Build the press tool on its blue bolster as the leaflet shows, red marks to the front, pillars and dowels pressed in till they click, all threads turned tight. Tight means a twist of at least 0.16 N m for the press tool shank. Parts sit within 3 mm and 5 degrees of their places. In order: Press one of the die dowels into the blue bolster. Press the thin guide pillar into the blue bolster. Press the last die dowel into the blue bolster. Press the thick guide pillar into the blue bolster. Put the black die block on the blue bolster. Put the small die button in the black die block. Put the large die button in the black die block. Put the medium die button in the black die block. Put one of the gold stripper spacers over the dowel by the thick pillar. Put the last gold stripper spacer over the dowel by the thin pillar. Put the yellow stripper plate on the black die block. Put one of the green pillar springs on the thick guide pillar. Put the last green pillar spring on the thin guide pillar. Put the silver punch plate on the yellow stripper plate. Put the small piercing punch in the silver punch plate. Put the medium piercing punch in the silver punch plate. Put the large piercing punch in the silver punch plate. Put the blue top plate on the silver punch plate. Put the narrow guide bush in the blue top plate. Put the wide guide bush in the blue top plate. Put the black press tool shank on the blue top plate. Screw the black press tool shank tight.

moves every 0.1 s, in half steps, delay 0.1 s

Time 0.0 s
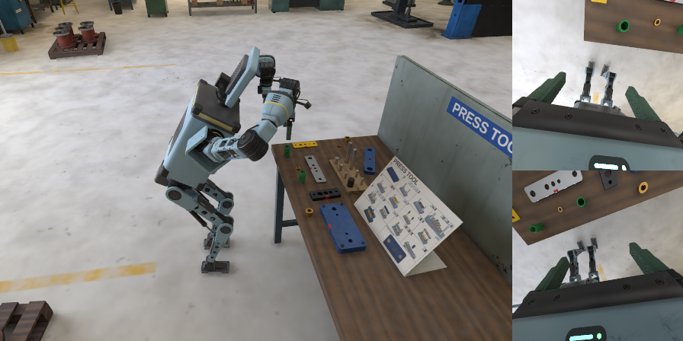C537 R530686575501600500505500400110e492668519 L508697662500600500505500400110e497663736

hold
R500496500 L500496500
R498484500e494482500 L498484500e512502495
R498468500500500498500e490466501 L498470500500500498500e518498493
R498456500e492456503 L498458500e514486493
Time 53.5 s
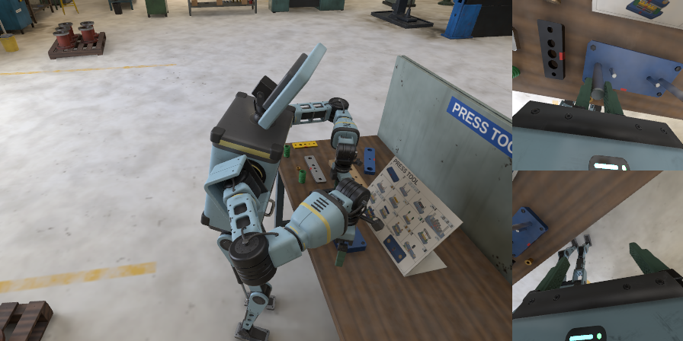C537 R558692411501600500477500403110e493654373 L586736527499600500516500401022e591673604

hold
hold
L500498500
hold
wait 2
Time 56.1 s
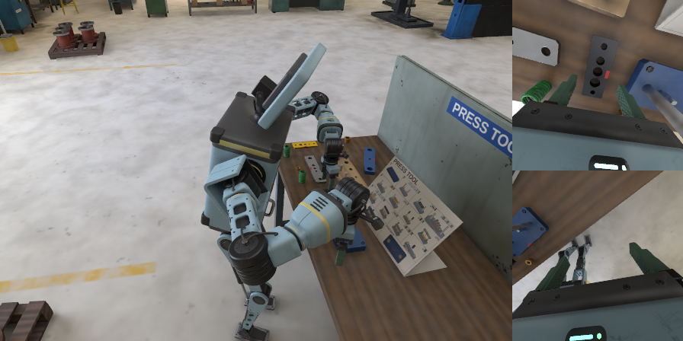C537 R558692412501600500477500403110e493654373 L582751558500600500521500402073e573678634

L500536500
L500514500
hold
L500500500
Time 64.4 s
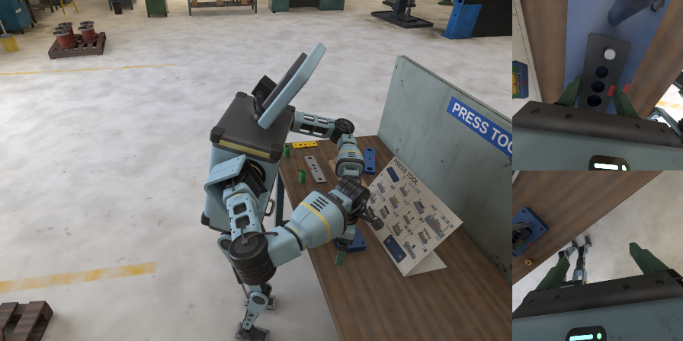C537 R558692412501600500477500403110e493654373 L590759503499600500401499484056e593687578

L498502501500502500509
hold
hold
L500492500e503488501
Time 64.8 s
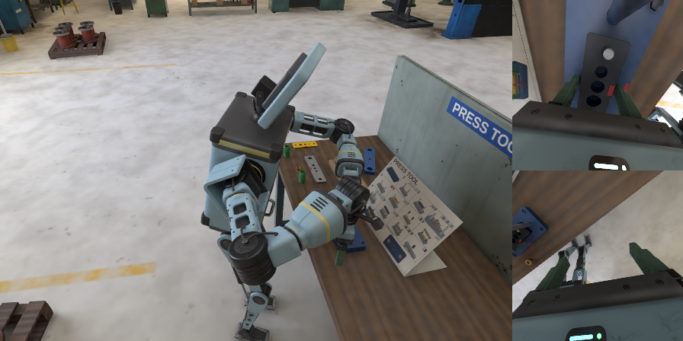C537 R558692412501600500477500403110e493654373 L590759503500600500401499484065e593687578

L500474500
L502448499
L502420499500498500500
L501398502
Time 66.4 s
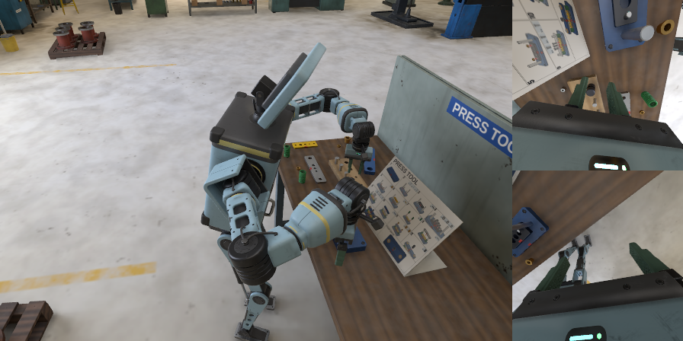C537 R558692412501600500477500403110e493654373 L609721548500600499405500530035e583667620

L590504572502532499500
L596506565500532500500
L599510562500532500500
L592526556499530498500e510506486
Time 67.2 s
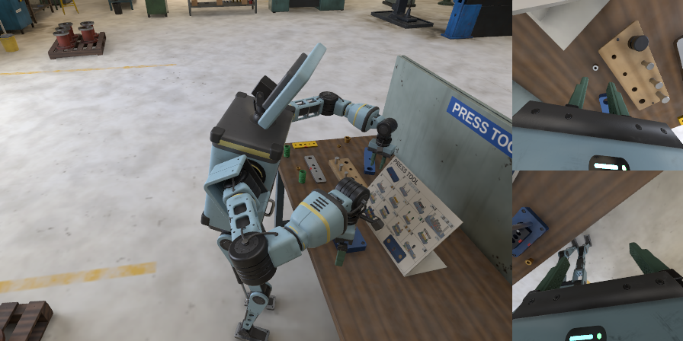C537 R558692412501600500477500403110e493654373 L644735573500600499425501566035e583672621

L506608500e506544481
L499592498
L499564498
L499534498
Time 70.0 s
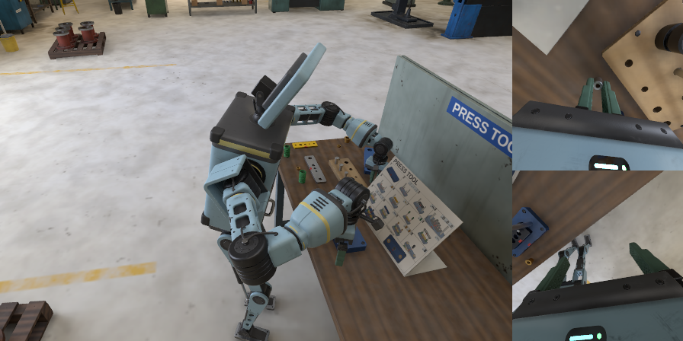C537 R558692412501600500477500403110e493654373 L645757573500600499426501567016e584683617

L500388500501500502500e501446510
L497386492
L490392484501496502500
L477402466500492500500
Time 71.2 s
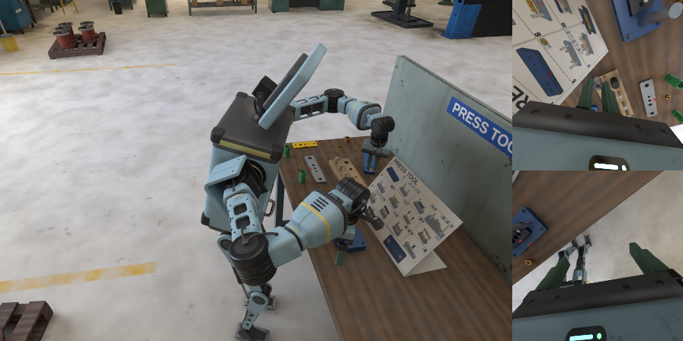C537 R558692412501600500477500403110e493654373 L623715542500600500411500546016e588664611

L434500405500478500500e521494435
L435498407498478501500e520494431
L435498407499478503500e518496426
L435502407501478502500e515496418
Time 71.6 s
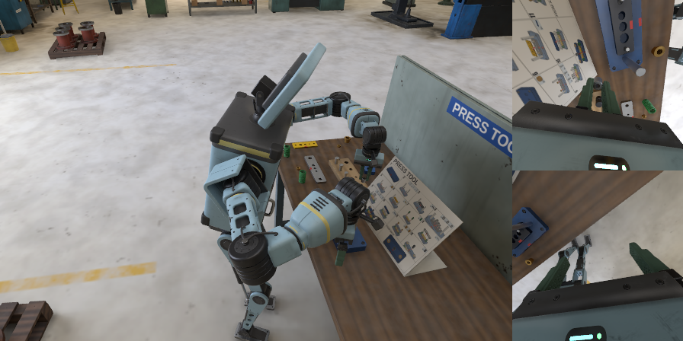C537 R558692412501600500477500403110e493654373 L609714522500600499405500531016e592663598

L435508409500478500500
L441534417500480500500
L452560430500482500500
L469588454498488501500
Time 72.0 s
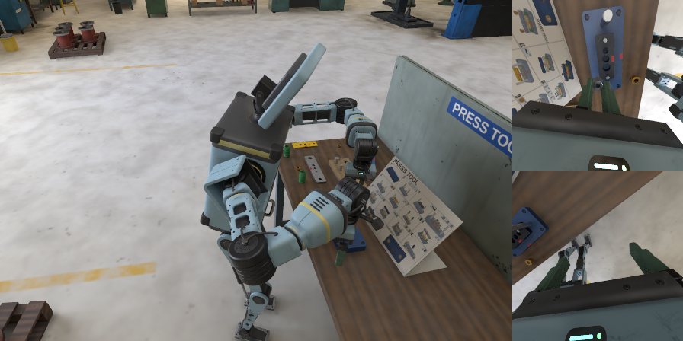C537 R558692411501600500477500403110e493654373 L595717503500600500401500516016e595664580

L485602476e499552475
L493608492498498501500e498552488
L497600499
L500574500
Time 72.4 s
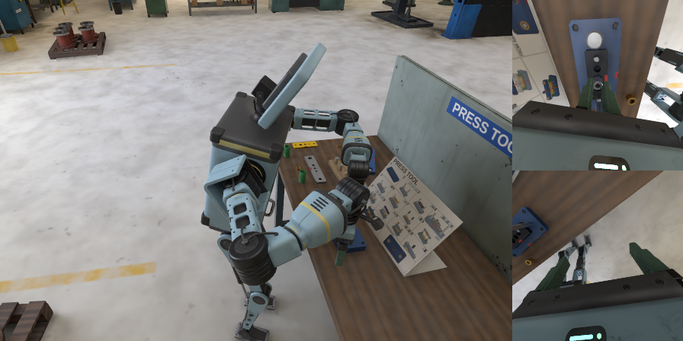C537 R558692412501600500477500403110e493654373 L590738496499600500401499510016e595674573

L500546500
L500520500
L501508502
hold
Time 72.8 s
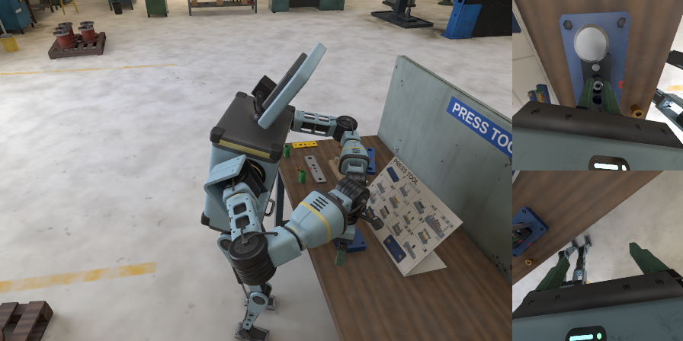C537 R558692412501600500477500403110e493654373 L590749496499600499401499510016e594681572

hold
hold
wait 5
L500504500
L502506499
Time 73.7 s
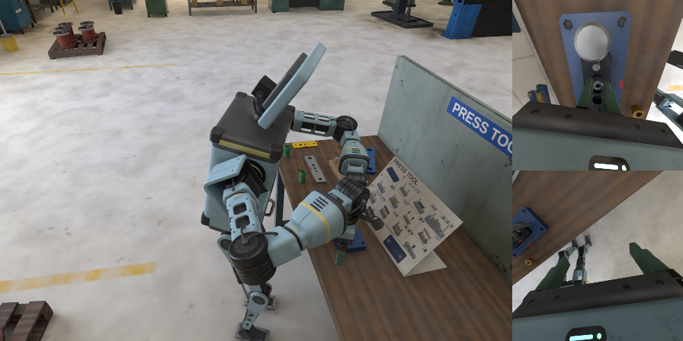C537 R558692412501600500477500403110e493654373 L591750496499600499401499510016e594681572

L501510497501500497500
L499510498
L500512500500500500500
L500510500
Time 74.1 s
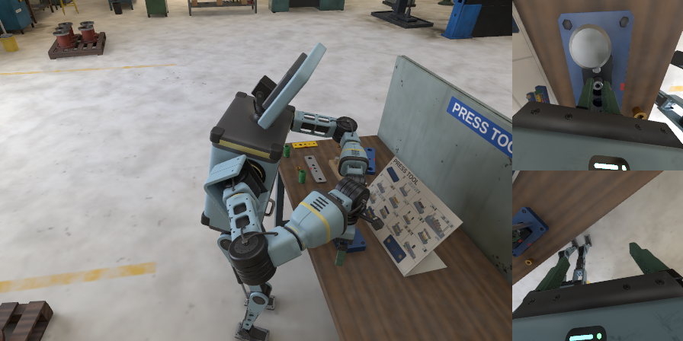C537 R558692412501600500477500403110e493654373 L591752495500600500400500510016e594682571

L500510500
L500510500
L500512500
L500512500
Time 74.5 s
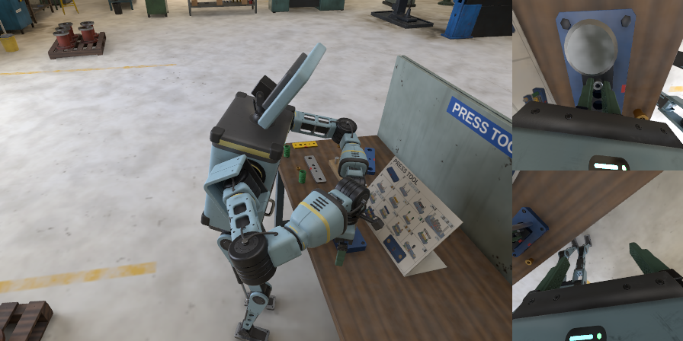C537 R558692412501600500477500403110e493654373 L591754496500600500400500510016e594683571

L500510500
L500508500
L500510500
L500512500
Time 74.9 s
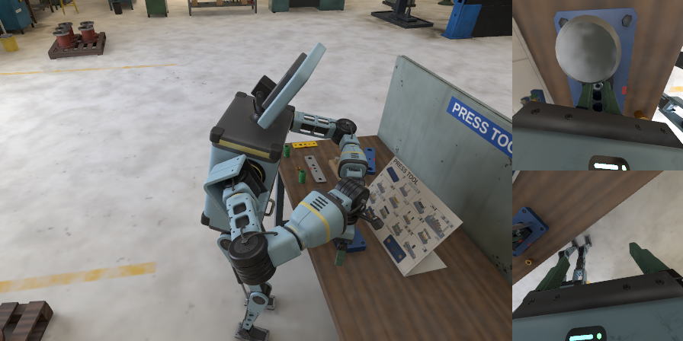C537 R558692412501600500477500403110e493654373 L591755495500600500401500510016e594684571

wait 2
L501506502
L501502502500500500511
L500500500
hold
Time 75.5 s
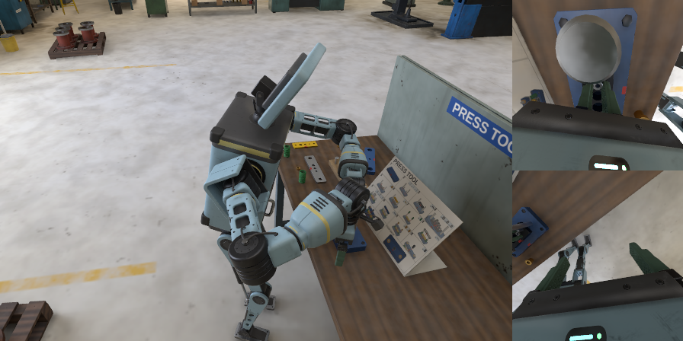C537 R558692411501600500477500403110e493654373 L591755495500600500401500510017e594684571

hold
L500498500
L500486500
L500468500
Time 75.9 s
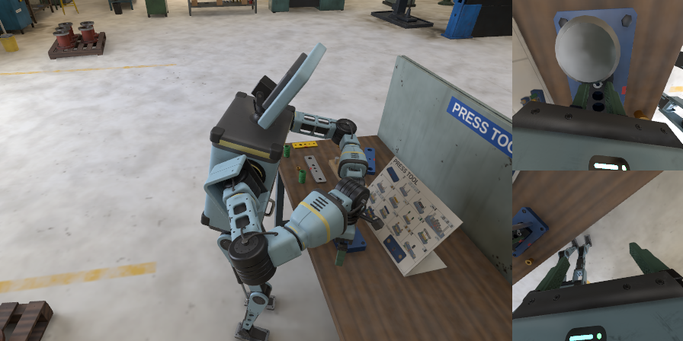C537 R558692412501600500477500403110e493654373 L591755495500600500401500510027e594684571

L500444500500502500500e506464504
L500424500500508500516e506452504
L500418500500524500500
L500426500500542500500
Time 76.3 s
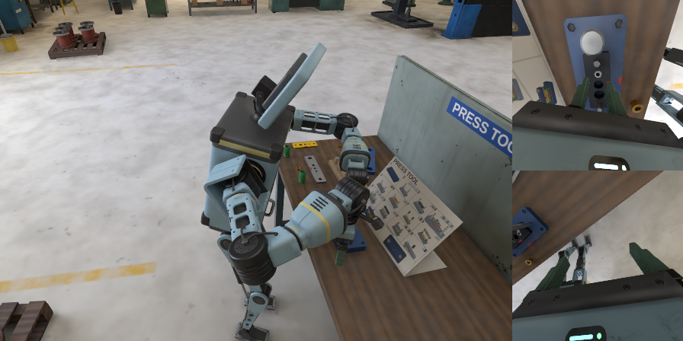C537 R558692412501600500477500403110e493654373 L591742496500600499401500515037e595677572

L500442500500554500500
L500452500500556500500
L500462500500556500500
L500466500500558500500
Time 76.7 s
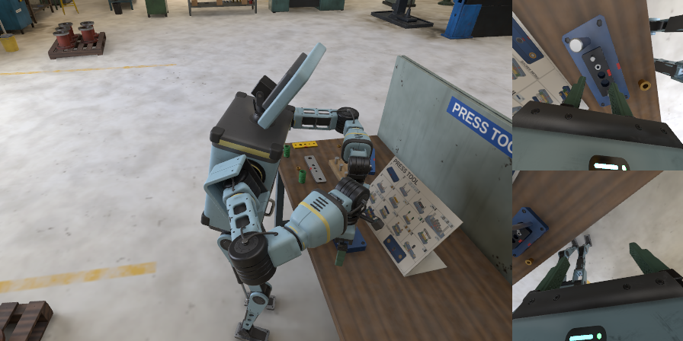C537 R558692412501600500477500403110e493654373 L591729496500600499414501551043e595670573

L500468500502556499500
L500472500502554499500e499480498
L500478500501542502500e499482498
L500486500500528500500
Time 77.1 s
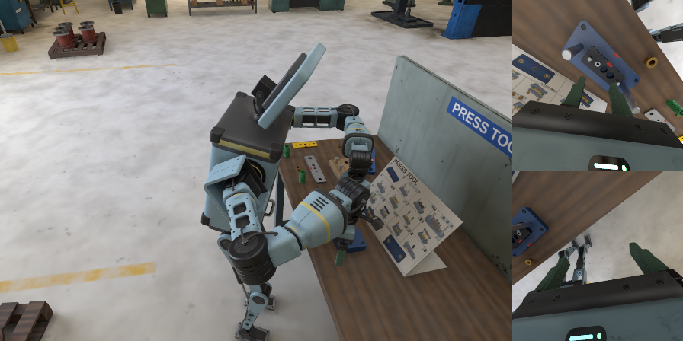C537 R558692412501600500477500403110e493654373 L591723496500600500441501581043e595666573

L500494500
L500498500500504500500
hold
hold
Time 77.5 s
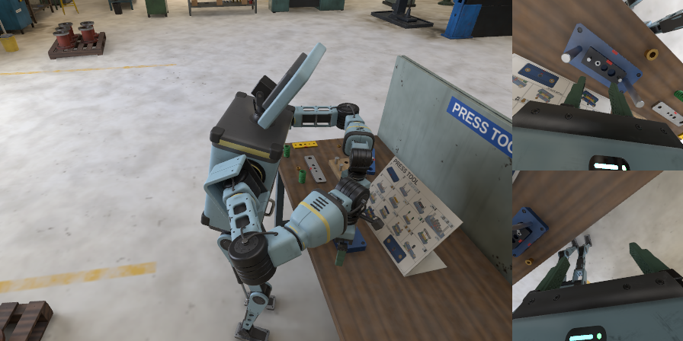C537 R558692412501600500477500403110e493654373 L591721496500600500449500586043e595665573

hold
B501500495
B502499487
B504498477
B506497468
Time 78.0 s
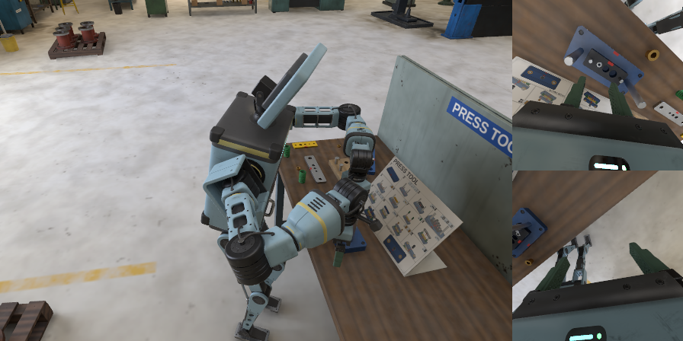C537 R556692410501600500474500403110e491654373 L591721493500600499451500587043e596665571

B508496459
B509496451
B510495444
B511495437
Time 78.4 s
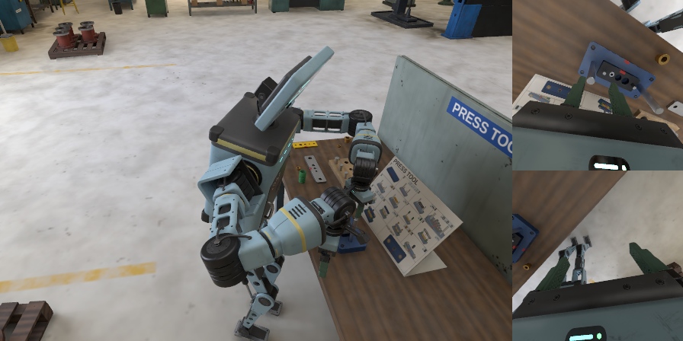C537 R544692400501600499462500407110e477654372 L590722478500600500462500593043e605665557

B512494431
B513494426
B513493423
B514493420
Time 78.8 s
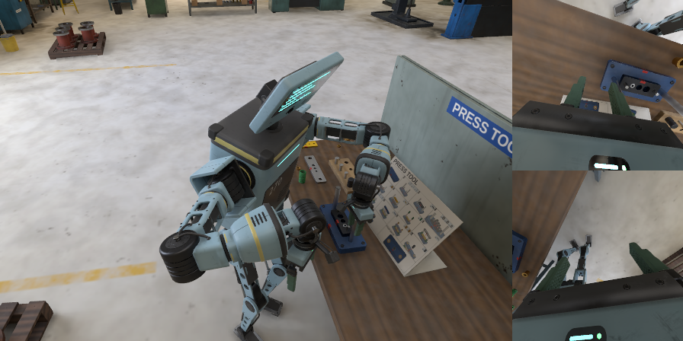C537 R523692388501600499444500417110e452654375 L584722455500600500483500598043e615665530

B514492418
B514492417
B514492418
B514493419
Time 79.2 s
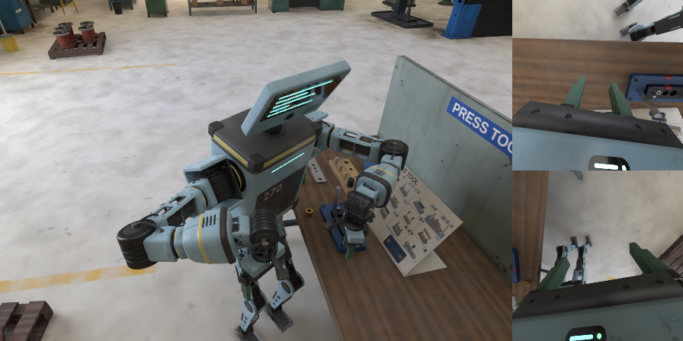C537 R496692380501600499425500434110e424654384 L571722430500600500507500600043e619665496

B514493422
B513494426
B512494431
B511495436
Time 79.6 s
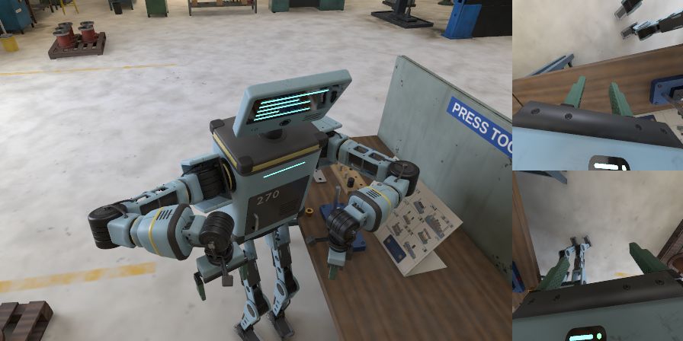C537 R470692379501600499412500452110e400654399 L554722410500600500530500596043e616665463

B510495443
B509496450
B508496458
B506497467
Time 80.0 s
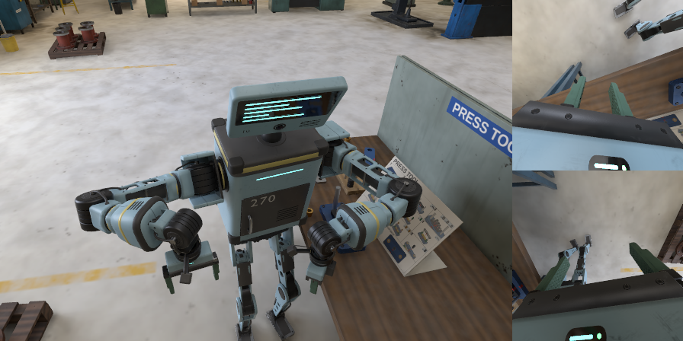C537 R451692382501600499405500467110e384654414 L539722399500600500545500589043e608665439

B504498476
B502499485
hold
hold
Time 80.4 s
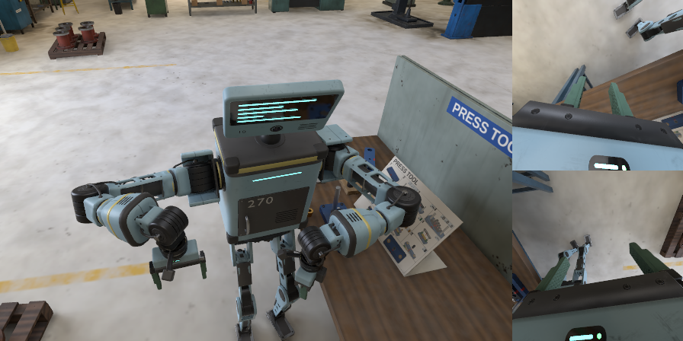C537 R443692384500600499404500474110e378654422 L533722395500600500550500586043e603665429

hold
hold
hold
L513500508500492500500
L529502519502482502500
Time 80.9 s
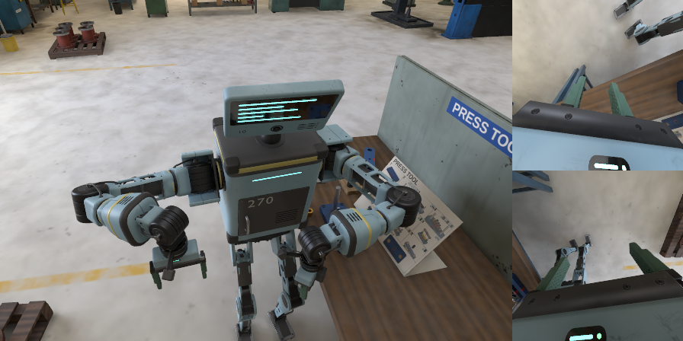C537 R444692384500600499404500473110e378654422 L533722395500600500550500586043e603665429

L553502533501468504500
L576504547501454504500
L594504558501444504500
L601506563503438507500e598502584
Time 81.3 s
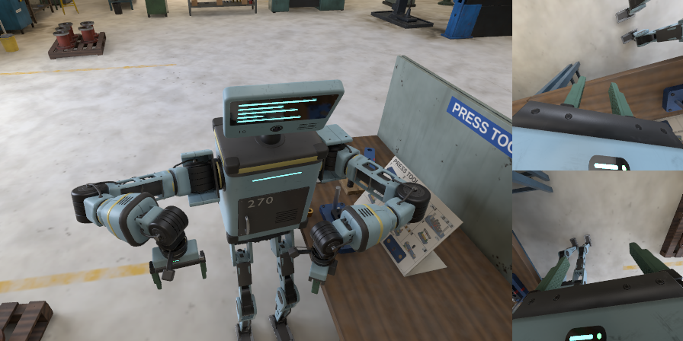C537 R444692383500600499404500473110e378654422 L544722402497600500530501595043e615666436

L603504563501436506500
L604504561501436506500
L602504561501438506500
L602506561499438506500
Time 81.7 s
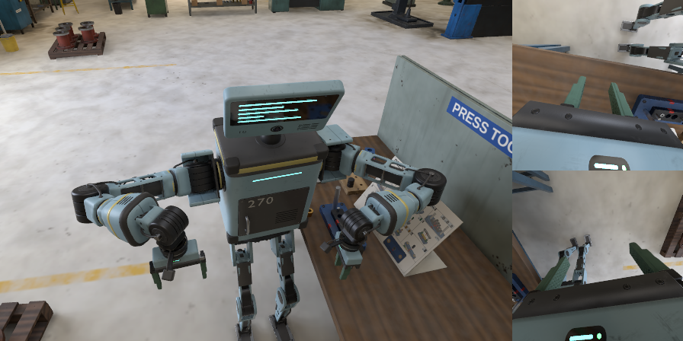C537 R444692384500600499404500473110e378654422 L566723415493600498483501599043e636667457

L604504561499436504500
L604504561499436504500
L604504561497436504500
L603502563497436504500
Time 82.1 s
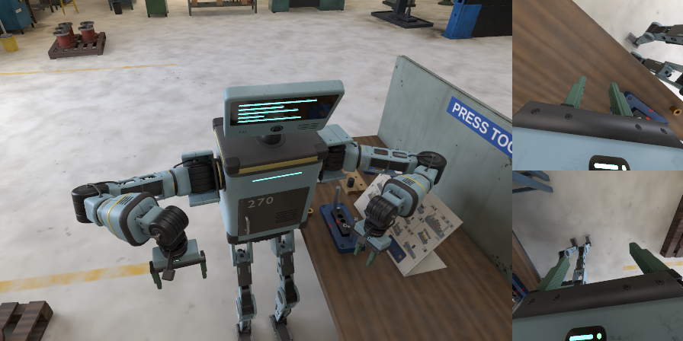C537 R444692384500600499404500473110e378654422 L588724428491599493440500580043e648669486

L599496564499436504500
L594488570502434502500
L584478572504434503500
L575470575506434503500
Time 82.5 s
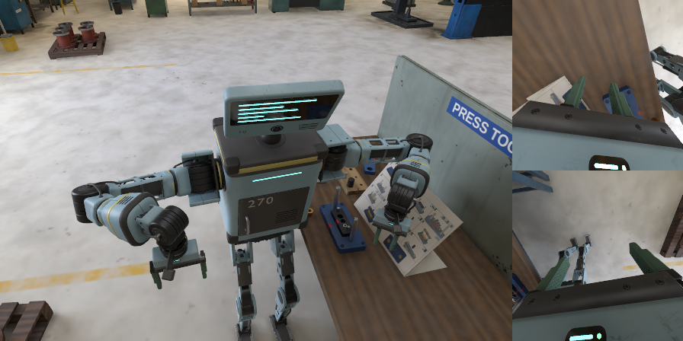C537 R444692384500600499404500473110e378654422 L609723442492599488410498543043e649669518

L567462576507434505500e467508604
L558456578509434508500
L548450581511434510500
L542446582510436512500
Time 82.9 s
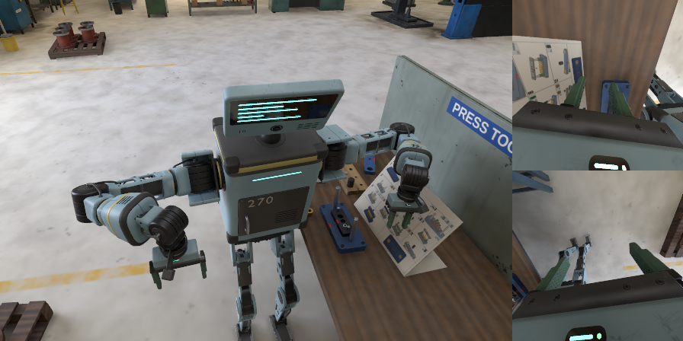C537 R444691384500600499404500473110e378654422 L624715459494599489400493495043e642670540

L538440581510436514500
L538438581510436516500
L545442584508436515500e449472563
L555448586508438513500e439434565
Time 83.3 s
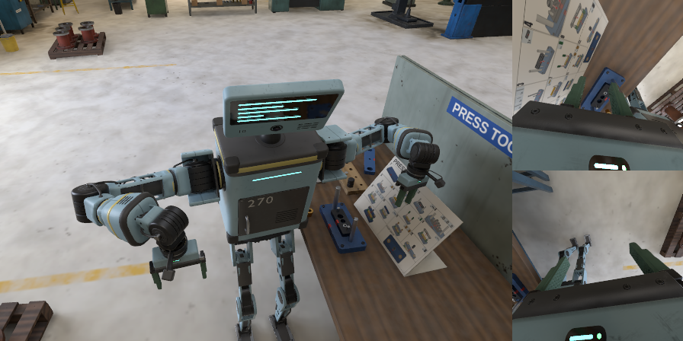C537 R444692384500600499404500473110e378654422 L632703476488599491415485449043e633671555

L570458584511446510500e443416550
L582470580513456508500e457418528
L594486574513466506500e481440505
L601500567515476504500e498446486
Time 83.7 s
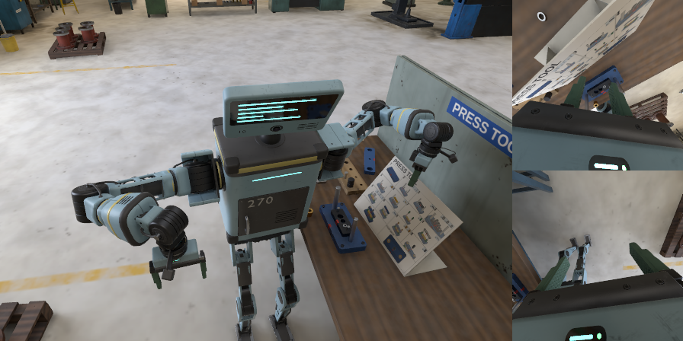C537 R444692384500600499404500473110e378654422 L647694494483598492444484419043e621656566

L605508565518482503500e515458472
L605510563518486503500e524458461
L598510558518488503500e531466456
L589510553516490503500e534468451
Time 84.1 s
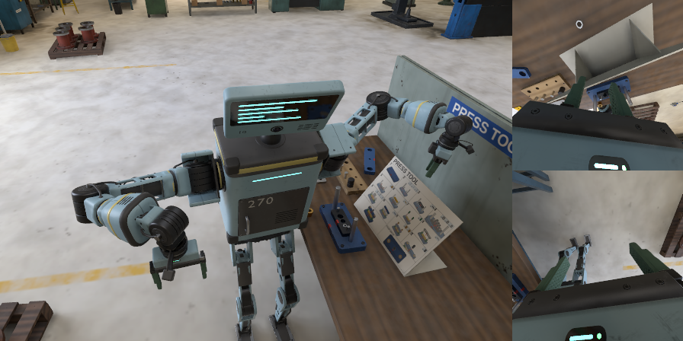C537 R444692384500600499404500473110e378654422 L668694509480598500458492409043e623646561

L567508537512492502500e527482460
L541506523508496501500
L519506509
hold
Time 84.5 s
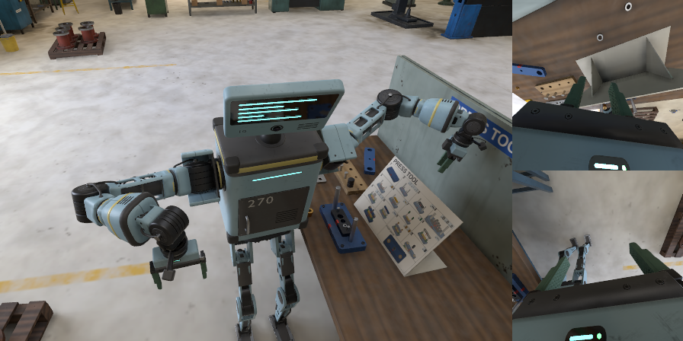C537 R444692384500600499404500473110e378654422 L683695517477597507465498406043e629642553

hold
hold
L500500500
hold
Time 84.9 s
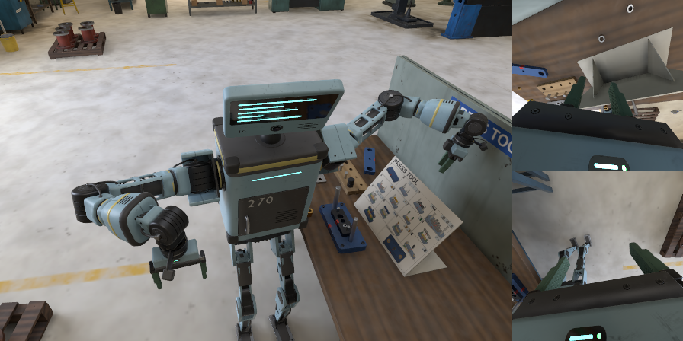C537 R444692384500600499404500473110e378654422 L684696517477597508464499407043e629642552

Le495480493
Le492460485
Le491454480
Le491454478
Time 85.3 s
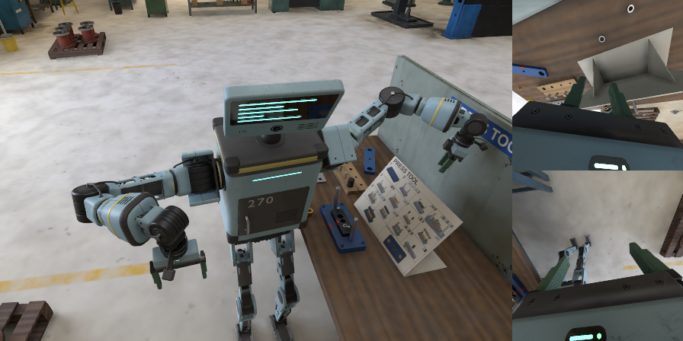C537 R444692384500600499404500473110e378654422 L684695517477597508464499407043e629638551

Le492456474
Le493458470
Le493458468
L500498500e493460467
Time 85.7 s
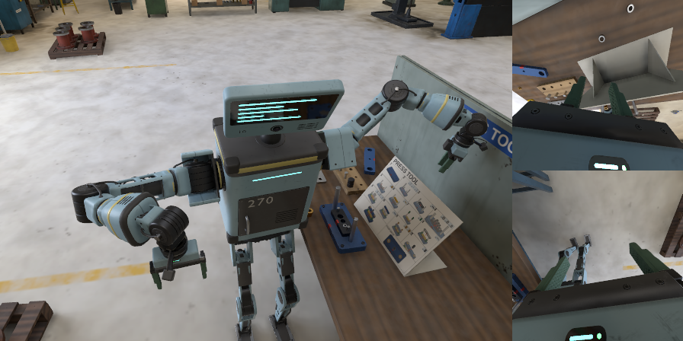C537 R444692384500600499404500473110e378654422 L684696517477597508464499407043e627629545

Le493462467
L500500502e494466461
Le494468461
Le496474463
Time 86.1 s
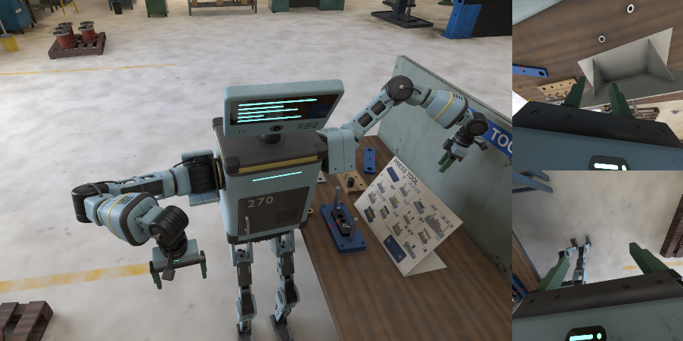C537 R444692384500600499404500473110e378654422 L684696518477597508464499407043e626621537

hold
L500500500
hold
hold
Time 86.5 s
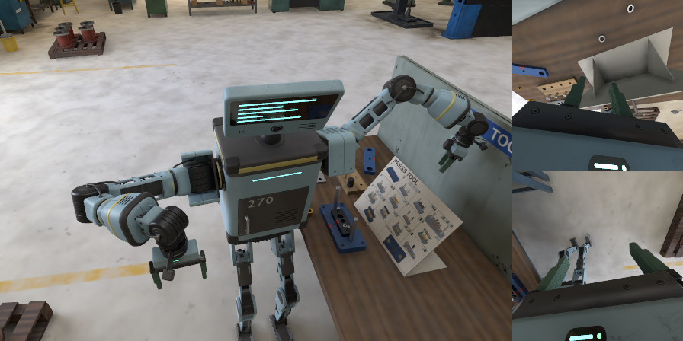C537 R444692384500600499404500473110e378654422 L684695517477597508464499407043e626617533

L500502500
L500514500e503508509
L500530500e509522522
L500558500e515542533
L500584500e522548526
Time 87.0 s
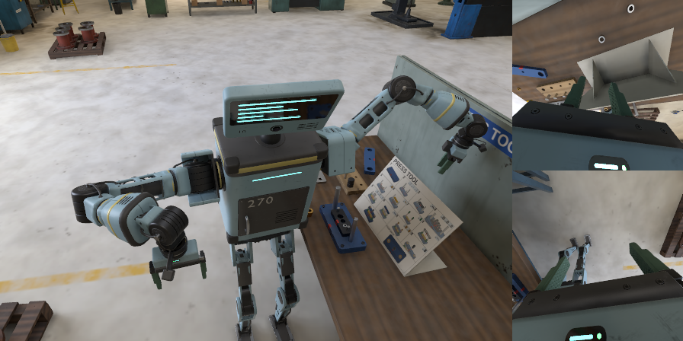C537 R444692383500600499404500473110e378654422 L684698517477597508464499407043e626619535

L498600498
L498602498500498498500
L498604498
L498604498500500500500
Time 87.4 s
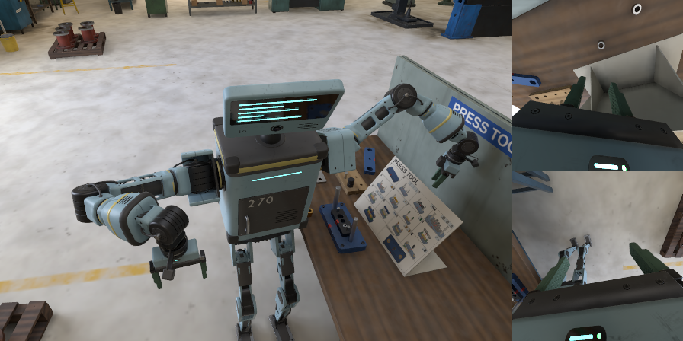C537 R444692384500600499404500473110e378654422 L683718517477597508465499406043e632629538

L500602500
L500598500
L500584498
L500570498
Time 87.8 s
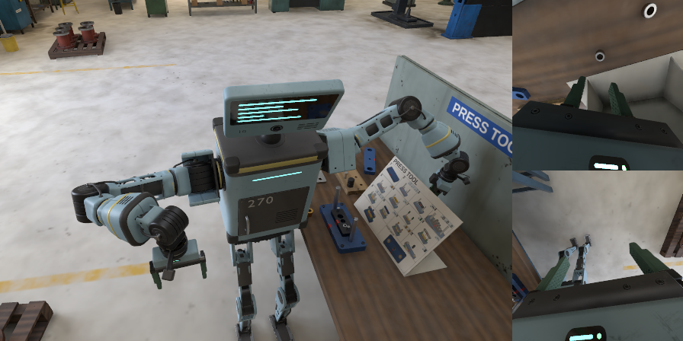C537 R444692384500600499404500473110e378654422 L683740517477597508465499406043e638641536

L498560500
L500554502
L500546500
L500534500
